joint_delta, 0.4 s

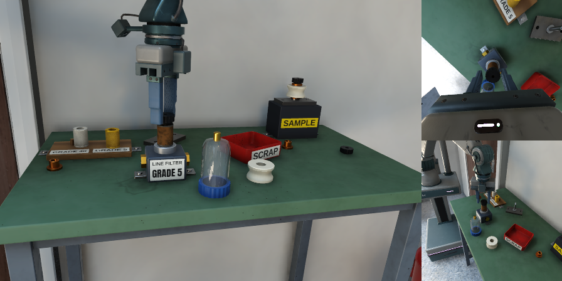R joints -26 39 5 74 -4 67 55, 589 292 120, -1 0 -100, 41 91 -1, 43. Torso joints 474. Camera 605 -289 266, 12 94 -32, 99 -11 5

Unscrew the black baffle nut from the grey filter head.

R437501394499572501994500
